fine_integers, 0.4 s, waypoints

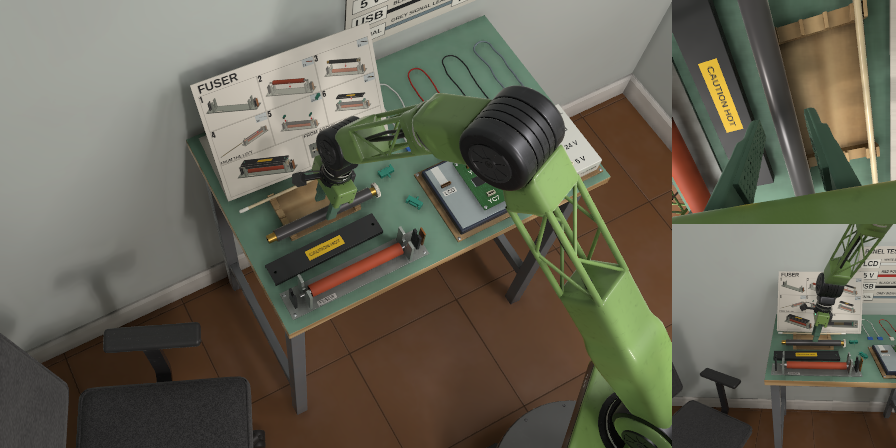R 849 -173 51, 10 14 -98, 79 -61 0, 42. Camera 499 623 1680, 17 -42 -89, -91 -41 2
84943,-17257,5068,-27381,-13453,-2410,4229

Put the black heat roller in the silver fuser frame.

85227,-16768,1582,-27390,-13460,-2432,4229
